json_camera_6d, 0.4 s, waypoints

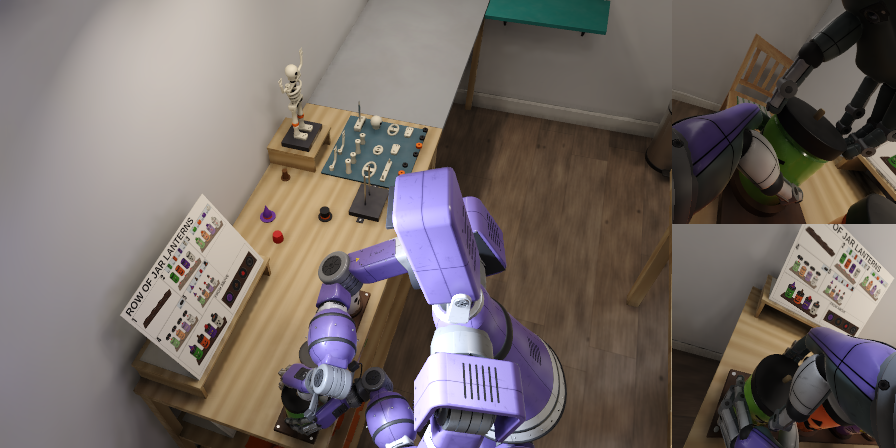R -95 438 1488, 3 64 77, -79 -46 40, 81, tips 7 1 124, 23 98 127, 4 96 125, -13 91 122. L -100 480 1548, -84 0 54, 37 -73 57, 75, tips 13 -3 125, 21 -95 127, 4 -90 126, -11 -92 122. Base. Camera 1552, -6 -64 -77
{"right": {"position": [-0.095, 0.438, 1.488], "rotation": [-0.611, 0.620, -0.492, -0.791, -0.458, 0.405], "gripper": 0.081, "thumb": [0.007, 0.001, 0.124], "index": [0.023, 0.098, 0.127], "middle": [0.004, 0.096, 0.125], "ring": [-0.013, 0.091, 0.122]}, "left": {"position": [-0.100, 0.480, 1.548], "rotation": [-0.396, -0.682, -0.615, 0.367, -0.732, 0.574], "gripper": 0.075, "thumb": [0.013, -0.003, 0.125], "index": [0.021, -0.095, 0.127], "middle": [0.004, -0.090, 0.126], "ring": [-0.011, -0.092, 0.122]}, "base": [0.000, 0.000, 0.000]}

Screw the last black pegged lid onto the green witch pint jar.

{"right": {"position": [-0.096, 0.439, 1.490], "rotation": [-0.690, 0.571, -0.446, -0.723, -0.521, 0.453], "gripper": 0.067, "thumb": [0.031, 0.036, 0.122], "index": [0.018, 0.081, 0.129], "middle": [0.003, 0.081, 0.125], "ring": [-0.013, 0.089, 0.122]}, "left": {"position": [-0.100, 0.481, 1.547], "rotation": [-0.402, -0.676, -0.617, 0.341, -0.736, 0.584], "gripper": 0.061, "thumb": [0.018, -0.034, 0.123], "index": [0.021, -0.085, 0.128], "middle": [0.004, -0.075, 0.124], "ring": [-0.012, -0.085, 0.122]}, "base": [0.000, 0.000, 0.000]}
